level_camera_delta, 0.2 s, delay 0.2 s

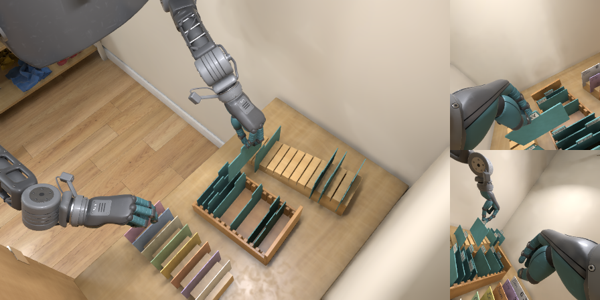R -228 763 284, 50 87 0, 87 -50 1, 10, tips 15 34 124, 24 59 125, 6 59 126, -10 40 66. L 6 798 503, -1 99 -10, -79 6 60, 0, tips 15 -41 124, 24 -53 126, 7 -54 125, -10 -42 56. Base. Camera 1063, -6 86 51, 100 7 0

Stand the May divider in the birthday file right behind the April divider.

R500500500500500500499t500501500i500500500m500500500r500500500 L471513429497502502500t501488496i499507497m499504498r500500500 B500500500
